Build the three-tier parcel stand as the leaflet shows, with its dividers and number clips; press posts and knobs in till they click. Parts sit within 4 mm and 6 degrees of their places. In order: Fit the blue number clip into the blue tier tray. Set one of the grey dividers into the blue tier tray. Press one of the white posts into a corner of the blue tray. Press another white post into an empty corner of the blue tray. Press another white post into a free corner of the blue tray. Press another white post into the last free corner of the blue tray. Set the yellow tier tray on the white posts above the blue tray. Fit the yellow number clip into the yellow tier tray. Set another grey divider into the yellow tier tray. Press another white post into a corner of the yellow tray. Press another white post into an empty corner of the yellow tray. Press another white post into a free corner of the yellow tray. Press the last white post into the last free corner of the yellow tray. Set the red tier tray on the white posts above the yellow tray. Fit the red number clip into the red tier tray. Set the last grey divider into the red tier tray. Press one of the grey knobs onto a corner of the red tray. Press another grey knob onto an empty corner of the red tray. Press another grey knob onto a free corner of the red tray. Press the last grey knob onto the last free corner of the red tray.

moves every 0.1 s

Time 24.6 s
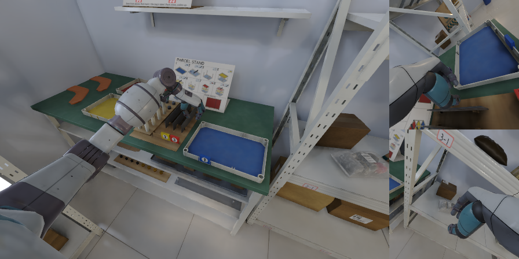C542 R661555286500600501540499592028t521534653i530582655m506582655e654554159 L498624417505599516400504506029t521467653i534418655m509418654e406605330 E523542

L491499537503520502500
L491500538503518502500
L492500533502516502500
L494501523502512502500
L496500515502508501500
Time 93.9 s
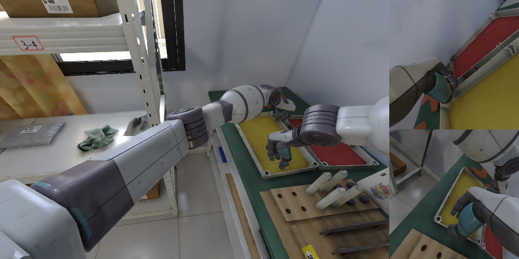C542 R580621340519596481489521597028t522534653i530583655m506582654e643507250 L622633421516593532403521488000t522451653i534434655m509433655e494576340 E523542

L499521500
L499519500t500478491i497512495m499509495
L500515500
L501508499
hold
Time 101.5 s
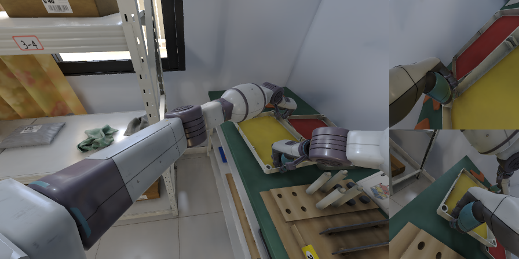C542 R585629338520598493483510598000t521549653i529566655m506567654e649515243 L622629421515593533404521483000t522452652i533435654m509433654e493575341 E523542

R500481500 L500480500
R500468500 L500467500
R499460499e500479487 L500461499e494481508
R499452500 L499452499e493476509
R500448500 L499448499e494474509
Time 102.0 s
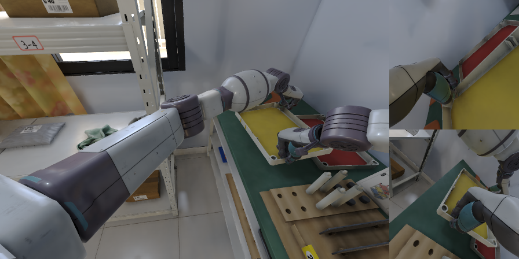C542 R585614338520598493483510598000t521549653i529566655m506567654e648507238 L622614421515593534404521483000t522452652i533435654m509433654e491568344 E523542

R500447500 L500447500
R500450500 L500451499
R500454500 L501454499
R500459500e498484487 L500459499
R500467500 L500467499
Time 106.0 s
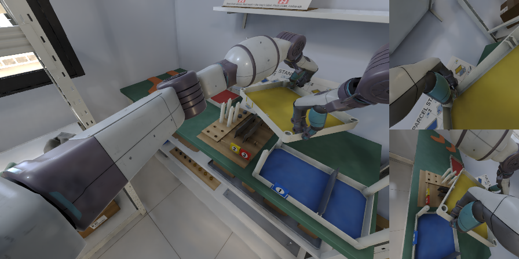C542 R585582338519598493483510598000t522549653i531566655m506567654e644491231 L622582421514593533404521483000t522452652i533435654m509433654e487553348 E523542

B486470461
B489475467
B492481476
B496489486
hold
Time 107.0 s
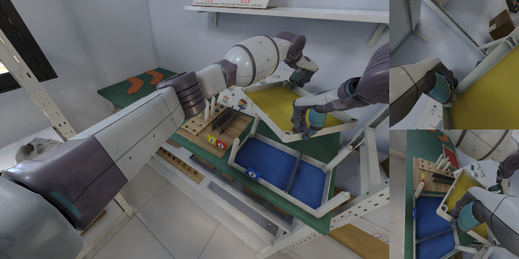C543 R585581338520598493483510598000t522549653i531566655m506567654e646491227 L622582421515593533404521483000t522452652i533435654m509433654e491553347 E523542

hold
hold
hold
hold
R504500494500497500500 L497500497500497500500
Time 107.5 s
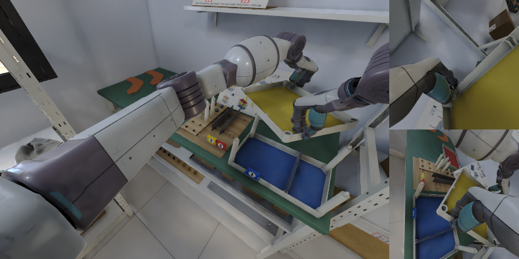C543 R585581338520598493483510598000t522549653i531566655m506567654e646491227 L622582421515593533404521483000t522452652i533435654m509433654e491553347 E523542

R510501487500494501500 L493502494500494501500
R516503480500491502500 L488504490500491502500
R519504476500489503500 L485505488500489502500
R522505473500487503500 L482506485500487503500
R525505472499485503500e517528455 L479507484500485503500
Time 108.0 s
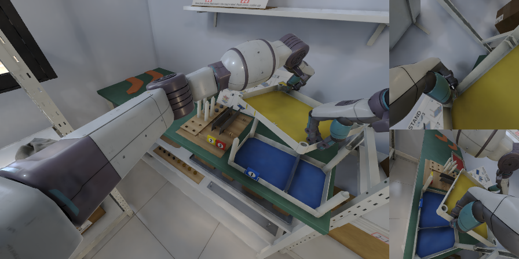C542 R594583327518598497466509594000t522549653i531566655m506567654e652498213 L614585416505594535408518466000t522452652i533435654m509434654e483555350 E523542

R526506472499484503500 L478507482500484503500t501481492m499511494
R526507474499484503500 L477508481500484503500
R526507475499484503500 L477507480500484503500
R526507477498484504500 L477507479500484504500e489500503
R525508479498485504500 L477506478500484504500e491499502
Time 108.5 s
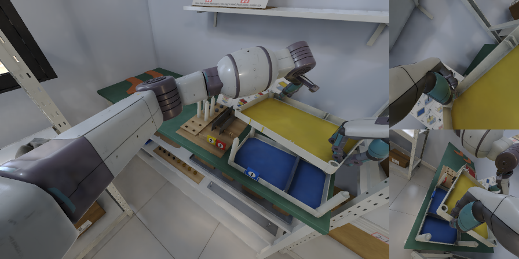C542 R606586315513599501441507580000t521549653i531567655m506567654e658512192 L602589406492593535420514442000t522452652i533435653m509434654e474558352 E523542

R524508481499485503500 L477506479500484504500e493501501
R522506483499486502500 L479505480500486503500e495502501
R518506486499488502500 L481506482499487503500e497501501
R515505489498490502500t500521491i498482492m501495498 L484503485499490503500
R511504492499492501500 L487502488500492503500
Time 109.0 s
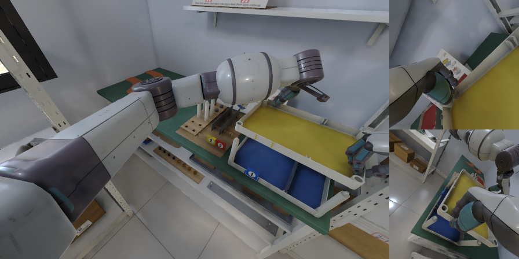C542 R615589309509600503426504567000t521549653i530567655m506567654e659521184 L593591397482593532432512427000t522453652i533435653m509434654e470559353 E523542

R508502494499495501500 L490501492500494503500
R505502496499497501500 L493501495500495502500
R503501498499498500500 L496500498
R501500499
hold
hold
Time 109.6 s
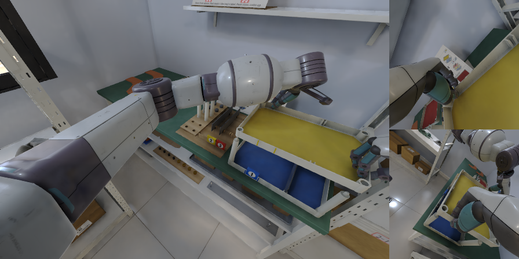C542 R618590307508600503422504562000t520550652i528567655m506568654e659522182 L590592393479593531437511423000t522453652i533435653m509434654e470559352 E523542

hold
R500508500499500502500 L500508502499500503500
R500516501498501504500 L500515503499501504500
R500520501 L501519504499501504500
R499516501499501502500 L500516504500500503500
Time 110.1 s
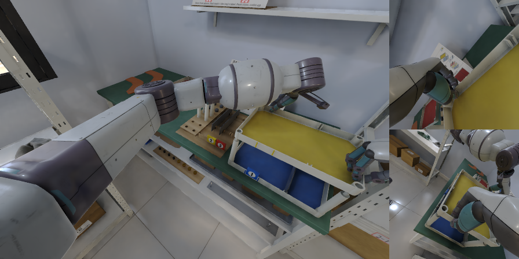C542 R617596308504600502422502563000t520550652i528567655m506568654e659523184 L590597394475592530436508423000t522453652i533435653m509434654e472561352 E523542

R499513500 L499513503
R499510499 L499510501500500501500i499506498
R500508499 L499508501
R500508499 L499507502
R500506500 L500505502
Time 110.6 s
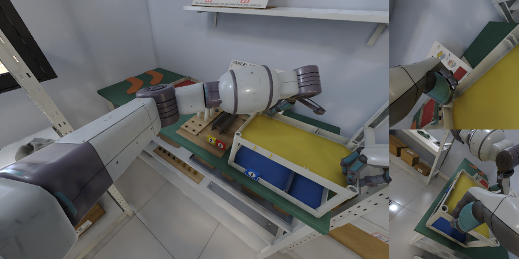C542 R617600308503600502423501563000t520550652i528567655m506568654e659524185 L590602394475592529436507423000t522452652i533435654m509434654e472564351 E523542

Rt503520492 L500502502
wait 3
Rt501511497i501491497m500497499 L499501502t500490497i499503499m499505498
Rt499500500i500499500m500499500 Lt501500500i500501500m500501500
Rt500499500i500501500m500501500 Lt500501500i500499500m500499500
hold
Rt500500499i500500499m500501499 Lt500500499i500499500m500499500
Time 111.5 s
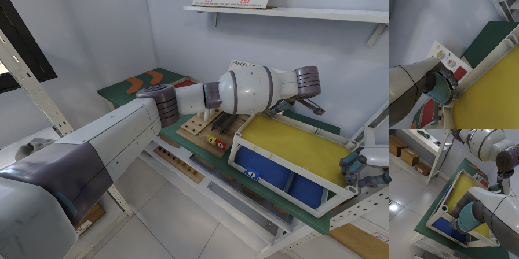C542 R617601308503600502423501563001t520548653i528569655m506569655e659524185 L590602394474592530436507423001t522455653i533434654m509433654e472564351 E523542

Rt500499500i500501500m500501500 Li500498500m500498500
Rt500495500i499505500m500505500 L500500500t499504500i500495500m500495500
Rt501490500i500510499m500509500 Lt499510500i500489500m500489500
Rt502488500i501511499m500510500 Lt499513501i500487501m500487501
Rt501488500i502511500m500511500 Lt500512501i500487501m500488501
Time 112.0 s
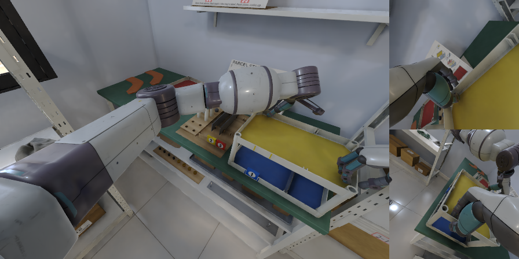C542 R617601308503600502423502563019t520539653i528578654m506578654e659524185 L590602395474592530436507423021t521464652i533423654m509422654e472564351 E523542

Lt500506501m500493500
Lt500501500
Rt501498501
hold
hold
hold
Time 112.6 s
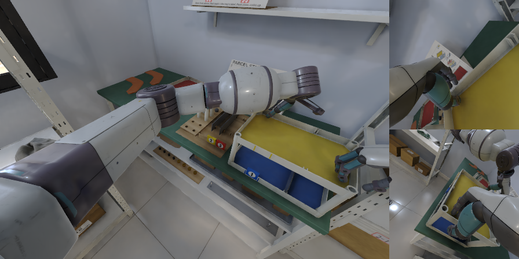C542 R617601308503600502423502563034t521530653i529585655m506585654e659524185 L590602395474592530436507423033t521469653i533415655m509415654e472564351 E523542

L500499500e499496501
R500499500
R500493500 L500493500
R500483500 L500484500
R502475498501501500500 L496474500499500499500
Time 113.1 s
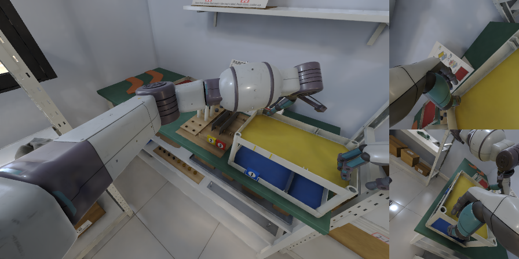C542 R617597308503600502423502563034t522530654i529585655m506585654e659523184 L590598395474592530436507423033t521469653i533415655m509415654e472562352 E523542

R504472494501503500500 L487470498498500498500
R509479487500508500500 L472474496497500497500e471491507
R514488480499515501500 L456480495495500496500e453497508
R518497474499519501500 L445488495493500494500e441504507
R520500472500520501500 L441494494492500494500e436509504
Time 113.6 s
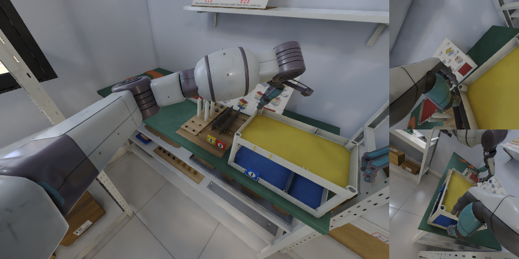C542 R624590299503600501438501578034t522530654i529585655m506585654e658528171 L572588392481596523436506423033t521469653i533415655m509415654e455559355 E523542

R520499473500520501500 L442501494492500494500e436512499
R521499473500520501500 L444510494492499494500e438515495
R521500473500520500500 L448524495492499495500e441520491
R520501473499520500500 L454536496493499495500e446523488
R520499473499520501500 L459542496494500496500e450523485
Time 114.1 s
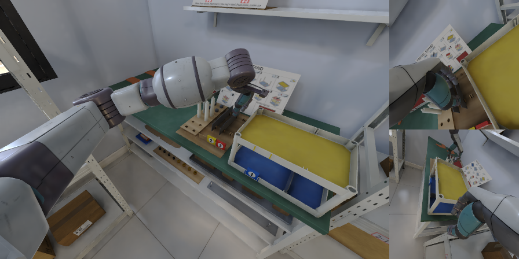C542 R634590285501600500469500595034t522530654i529585655m506585654e652545150 L547598389491599511437503422033t521469653i533415655m509415654e425568353 E523542

R520499473499519501500 L460544496495500496500e451522483
R519500475500518500500e484524472 L460543496495500496500e452519481
R516500478500516500500 L461542496495500496500e454517480
R512499484499512500500 L464537497495500496500e459513480
R509500489499508500500 L469534497495499497500e465511482
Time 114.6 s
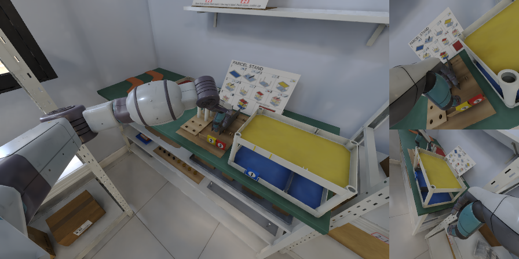C542 R641590275500600501494499600034t522530654i529585655m506585654e644557137 L530617387497600504437501422033t521469653i533415655m509415654e402577344 E523542

R506500494499504500500 L477525499496499497500e474506486
R503501497500502500500 L485519499
L491510499499500499500
L496504499
hold
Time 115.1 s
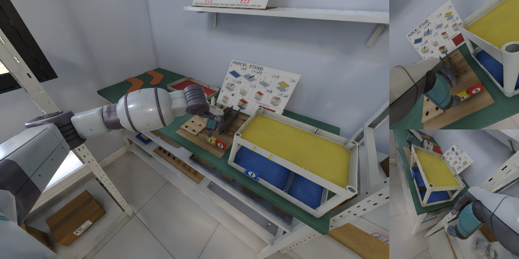C542 R643590273500600500498500600034t522530654i529585655m506585654e643559136 L522625387500600500438500422033t521469653i533415655m509415654e393579339 E523542

hold
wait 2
E491500
E468500
E437500
E415500
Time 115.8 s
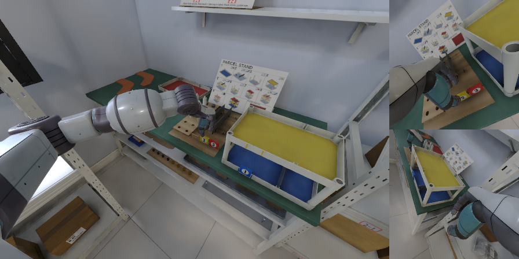C542 R638590286500600500489500599034t522530654i529585655m506585654e651559150 L508625388500600500445500416033t521469653i533415655m509415654e384579329 E517542

E413500
E435500
hold
hold
hold
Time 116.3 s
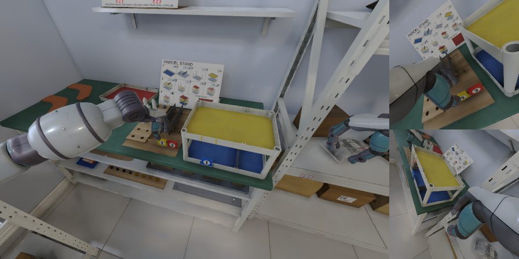C542 R614590327500600500459500591034t522530654i529585655m506585654e669559201 L459625383500600500474500403033t521469653i533415655m509415654e359579289 E499542

hold
hold
hold
L500507500t500499500i500502500m500501500
L499514499t500495500i500505500m500504500
L499522499i500506500m500505500
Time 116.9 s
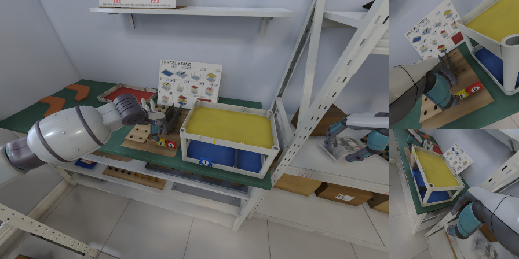C542 R614590328500600500458500591034t522530654i529585655m506585654e669559202 L458628383500600500474500403028t521466653i533419655m509418654e359581287 E499542

L499524500t500496500i500506500m500505500
L500521500t500497500i500506500m500505500
L500515500t500497500i500506500m500505500
L500506500t500497500i500506500m500505500
Lt500496500i500506500m500505500
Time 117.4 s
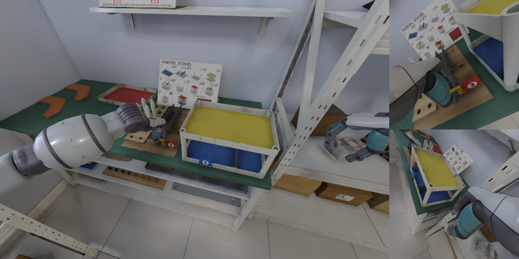C542 R614590328500600500458500591034t522530654i529585655m506585654e669559202 L457636383500600500474500403014t522461653i533428655m509426654e360584286 E499542

L500500500t500496500i500506500m500505500
Lt500496500i500506499m500505500
Lt500499500i500502499m500505500
L500500500t500501500m500505500
L500496500t500495499i499504499m500502499
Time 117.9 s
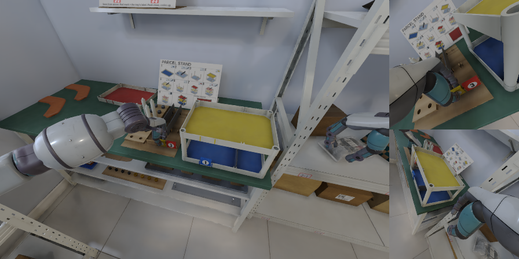C542 R614590328500600500458500591034t522530654i529585655m506585654e669559202 L458636383500600500474500403008t522460653i534432655m509432655e360584286 E499542

L500491500t501485496i499508498m499504497
L500482500t502477492i498511496m499508495
L501474499t502476491i497512495m499510495e497487505
L503465498i497513495e497483507
L507460496
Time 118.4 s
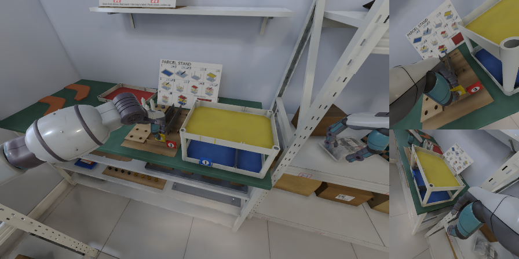C542 R614589327500600500458500591034t522530654i529585655m506585654e669559202 L458624382500600500474500403004t521457653i534433655m509432654e359580287 E499542

L515454493500501500500t503477492
L523452488m499511495
L526451486
L528450486500500500500e512482521
L527451486e513480522
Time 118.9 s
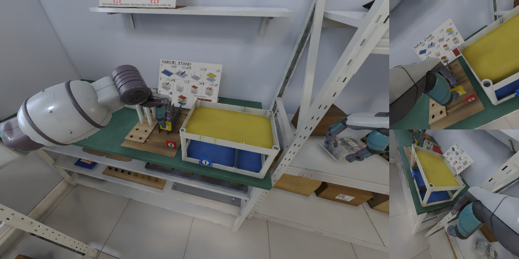C542 R614590327500600500458500591034t522530654i529585655m506585654e669559202 L468602377500600501474501404004t522457653i534433655m510432654e363573295 E499542

L528451485500500500500e514481522
L533460482500501500500e520486524
L539470480501501499500e524491524
L545485477e529497525
L549494475e534502526
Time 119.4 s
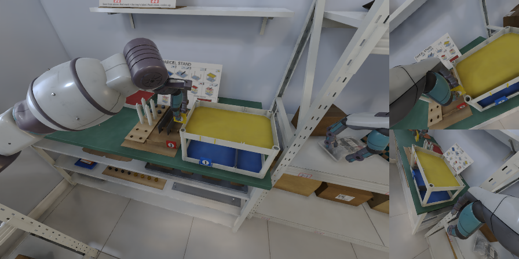C542 R614590327500600500458500591034t522530654i529585655m506585654e669559202 L488584366501600502473503404004t522457653i534433655m510432654e373566307 E499542

L551501473501501500500e536504525
L549504474e537505523
L543505477e534505520
L535505481e530505516
L525504487e521504511
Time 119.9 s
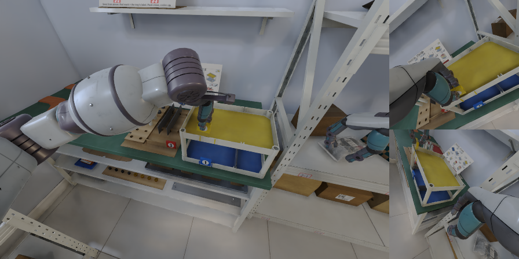C542 R614590328500600500458500591034t522530654i529585655m506585654e669559202 L509586355501600504472504404004t522457653i534433655m510432654e390569317 E499542

L516502492501501499500
L507502496
L502501498500500500500
hold
hold
hold
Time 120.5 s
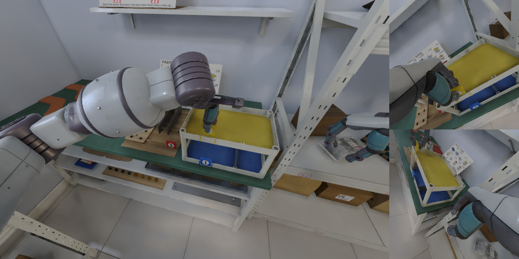C542 R614590328500600500458500591034t522530654i529585655m506585654e669559202 L512587353501600504472504404004t522457653i534433655m510432654e394570319 E499542

L500507500499499500500
L499514500497497500500
L499517501
L500513501
L500509502
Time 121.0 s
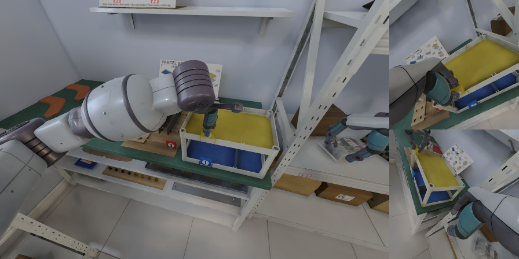C542 R614590328500600500458500591034t522530654i529585655m506585654e669559202 L512592353501600501475501403004t522457653i534433655m510432654e394573318 E499542

L501507502
L500508501t504477492m498511494
L500509500
L499509500
L500508500
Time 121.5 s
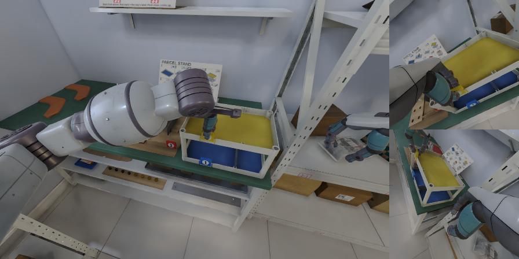C542 R614590328500600500458500591034t522530654i529585655m506585654e669559202 L512596354501600501475502403004t522457653i534433655m509432654e394575317 E499542

hold
hold
L500500500
hold
hold
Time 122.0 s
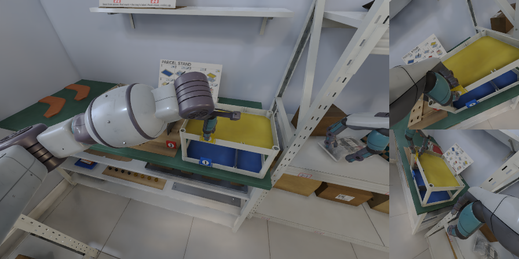C542 R614590328500600500458500591034t522530654i529585655m506585654e669559202 L512598354501600501475502403004t522457653i534433655m509432654e394576317 E499542

Lt502488497i498507498m499506498
Lt499500500i500501500m500501500
Lt500501500i500499500m500499500
hold
Lt500500499i500499499m500499499
